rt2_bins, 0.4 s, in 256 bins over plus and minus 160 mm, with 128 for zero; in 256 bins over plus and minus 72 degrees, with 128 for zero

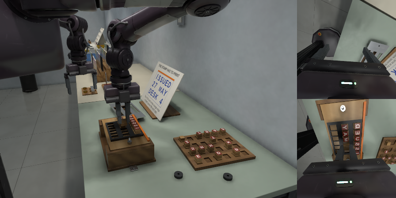R 298 -105 875, 0 0 -100, 91 -41 0, 17. L 330 257 891, 0 0 -100, 99 -13 0, 110. Base. Camera -87 -661 1203, 63 69 -36, 74 -67 -1

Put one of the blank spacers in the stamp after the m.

0 128 128 119 128 128 128 255 128 128 128 128 128 128 0 128 128 128
